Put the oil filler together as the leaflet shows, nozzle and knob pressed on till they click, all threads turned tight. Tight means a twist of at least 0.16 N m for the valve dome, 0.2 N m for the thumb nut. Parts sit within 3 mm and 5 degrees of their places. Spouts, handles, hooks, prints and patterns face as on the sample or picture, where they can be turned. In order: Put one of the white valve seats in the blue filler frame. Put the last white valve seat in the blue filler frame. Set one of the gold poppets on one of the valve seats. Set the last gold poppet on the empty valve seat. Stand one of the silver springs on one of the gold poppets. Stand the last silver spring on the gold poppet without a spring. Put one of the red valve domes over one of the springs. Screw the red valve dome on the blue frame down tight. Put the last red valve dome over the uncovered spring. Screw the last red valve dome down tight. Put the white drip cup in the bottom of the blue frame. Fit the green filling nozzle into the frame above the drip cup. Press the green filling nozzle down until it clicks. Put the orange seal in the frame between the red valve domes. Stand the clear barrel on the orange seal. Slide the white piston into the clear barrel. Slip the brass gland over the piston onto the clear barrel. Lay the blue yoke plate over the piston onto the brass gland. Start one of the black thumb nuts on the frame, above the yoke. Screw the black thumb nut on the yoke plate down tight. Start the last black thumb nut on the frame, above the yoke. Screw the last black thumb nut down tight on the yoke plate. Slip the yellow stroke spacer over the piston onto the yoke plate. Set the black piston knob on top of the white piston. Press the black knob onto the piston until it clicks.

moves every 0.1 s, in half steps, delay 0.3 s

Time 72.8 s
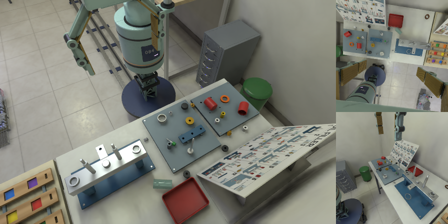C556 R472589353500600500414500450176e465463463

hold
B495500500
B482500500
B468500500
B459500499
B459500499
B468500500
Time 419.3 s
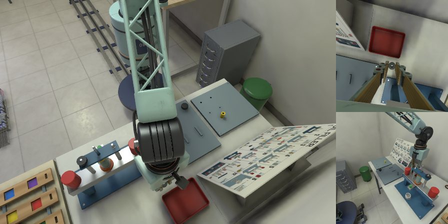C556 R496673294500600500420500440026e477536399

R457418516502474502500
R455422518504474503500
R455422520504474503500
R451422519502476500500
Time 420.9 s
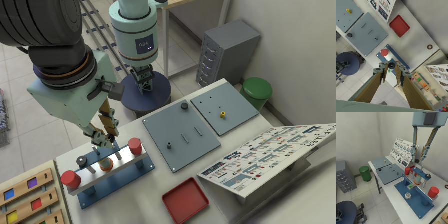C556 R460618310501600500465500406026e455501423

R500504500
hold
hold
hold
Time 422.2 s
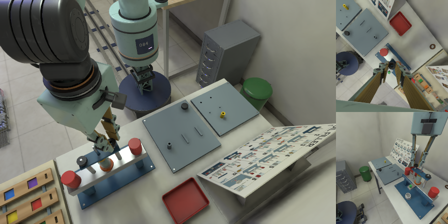C556 R459625310500600500466500406026e456502422

R500510500
R500512500
hold
hold
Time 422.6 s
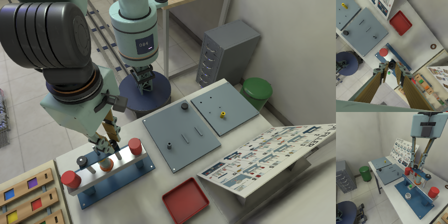C556 R459627310500600500466500406026e456503421

R500504500500532500490
R500504500500566500500
R500504500500578500500
R500504500500580500500
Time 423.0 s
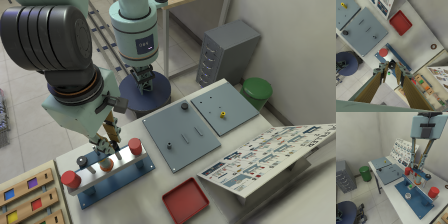C556 R460628310500600500457500410026e456503421

R500504500500580500500
R500504500500580500500
R500504500500580500500
R500504500500580500500
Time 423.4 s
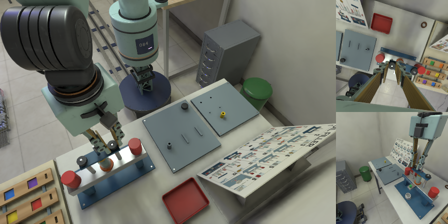C556 R460628310500600500413500450026e456503421

R500504500500580500500
R500504500500580500500
R500504500500580500500
R500504500500580500500
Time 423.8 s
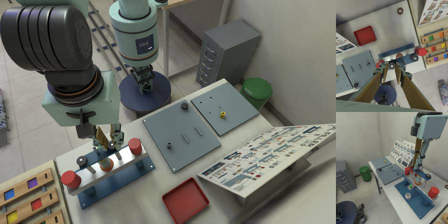C556 R460628310500600500400500509026e456503421

R500504500500580500500
R500504500500578500500
R500504500500580500500
R500504500500580500500
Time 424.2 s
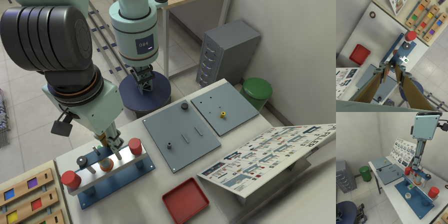C556 R460628310500600500423500564026e456503421

R500504500500580500500
R500504500500580500500
R500504500500580500500
R500504500500580500500
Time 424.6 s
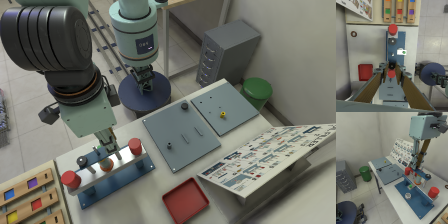C556 R460628310500600500466500594026e456503421

R500504500500580500500
R500504500500580500500
R500504500500580500500
R500504500500580500500
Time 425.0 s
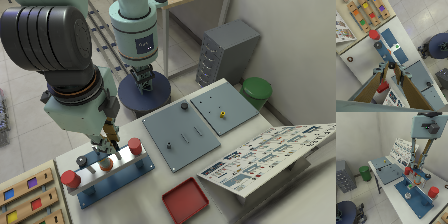C556 R460628310500600500534500594026e456503421

R500504500500578500500
R500504500500580500500
R500504500500574500500
R500504500500546500500
